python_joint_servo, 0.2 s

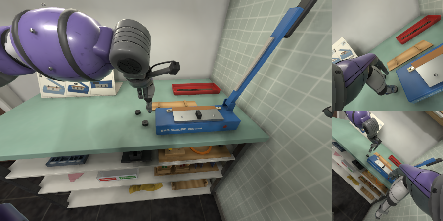R joints 64 145 13 132 -20 49 173, 338 -152 261, 0 0 -100, 80 60 0, 96, tips 15 -12 123, 21 106 124, 4 106 125, -13 107 122. L joints 154 56 -101 128 71 -96 98, 503 213 107, 1 0 -100, -87 -49 -1, 23, tips 15 -21 124, 15 -73 125, 6 -44 74, -10 -41 66. Torso joints 240. Base. Head 22 37. Camera 215 32 335, 74 30 -61, 37 -93 0
right.servo_j([1.110, 2.531, 0.226, 2.297, -0.341, 0.851, 3.014])
right.gripper.move(0.096)
right.move_thumb(0.015, -0.012, 0.123)
right.move_index(0.021, 0.106, 0.124)
right.move_middle(0.004, 0.106, 0.125)
right.move_ring(-0.013, 0.107, 0.122)
left.servo_j([2.682, 0.981, -1.757, 2.228, 1.238, -1.673, 1.702])
left.gripper.move(0.023)
left.move_thumb(0.015, -0.021, 0.124)
left.move_index(0.015, -0.073, 0.125)
left.move_middle(0.006, -0.044, 0.074)
left.move_ring(-0.010, -0.041, 0.066)
torso.move(0.240)
base.move(0.000, 0.000, 0.000)
head.move(0.380, 0.651)

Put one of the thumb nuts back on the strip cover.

right.servo_j([1.109, 2.531, 0.226, 2.296, -0.342, 0.851, 3.013])
left.servo_j([2.623, 1.073, -1.789, 2.275, 1.159, -1.636, 1.687])
left.gripper.move(0.022)
